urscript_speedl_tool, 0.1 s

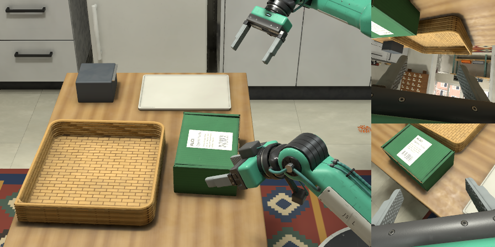R 166 770 1442, -55 65 -53, -70 -1 71, 100. L 72 798 972, -65 57 51, -62 0 -79, 80. Base. Camera 999, -1 57 82, 100 1 0

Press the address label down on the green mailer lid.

halt
